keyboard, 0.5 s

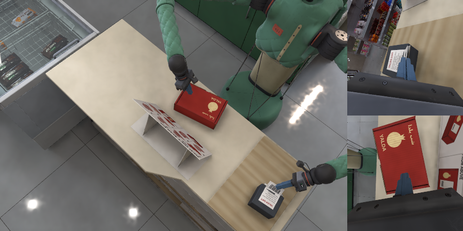R 156 1358 781, 37 91 -20, -47 0 -88, 0. L 566 1387 297, -81 57 -16, 40 72 57, 1. Base. Camera 1499, 5 90 43, 100 -5 0

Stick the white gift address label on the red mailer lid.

L> a1 r3 s1 z3
